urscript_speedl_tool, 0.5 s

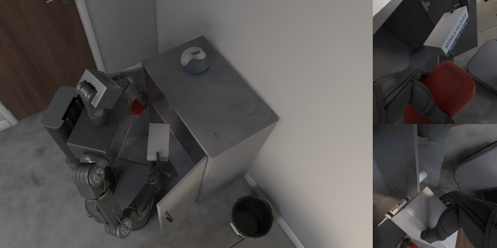R -95 1524 681, -5 -15 99, -1 99 15, 61, tips 14 5 105, 17 79 105, 4 79 105, -10 77 102, -24 76 91. L -231 1477 1001, -20 98 8, -90 -22 37, 81, tips 15 14 101, 17 -97 100, 3 -92 104, -11 -91 101, -24 -89 85. Camera 2223, 4 86 51, 100 -5 0

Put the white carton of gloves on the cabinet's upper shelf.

speedl(in_tool([0.000, 0.090, -0.013, 0.00, 0.00, 0.00]), a=5) # right
rq_move(108) # right
set_thumb([-0.002, 0.000, 0.000]) # right
set_index([0.000, -0.002, 0.001]) # right
set_middle([0.000, 0.000, 0.000]) # right
set_ring([0.000, 0.000, 0.000]) # right
set_little([0.001, 0.002, 0.000]) # right
speedl(in_tool([0.000, -0.021, 0.089, 0.00, 0.00, 0.00]), a=5) # left
rq_move(0) # left
set_thumb([-0.003, 0.001, 0.000]) # left
set_index([0.000, 0.000, 0.000]) # left
set_middle([0.000, 0.000, 0.000]) # left
set_ring([0.000, 0.004, 0.000]) # left
set_little([0.000, 0.000, 0.000]) # left
